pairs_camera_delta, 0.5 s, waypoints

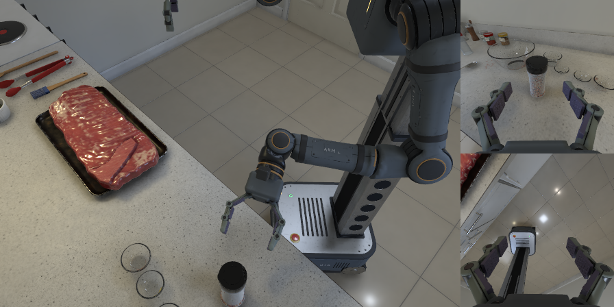R -186 -430 1098, 0 63 78, 2 -78 62, 106. L 36 185 730, -35 89 -28, -93 -29 23, 95. Camera 817, 0 -63 -78

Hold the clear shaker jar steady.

R: position x=+0 y=+0 z=+0 rotation rx=+0.0 ry=-0.1 rz=+0.0 | L: position x=-12 y=+44 z=+8 grip=-9
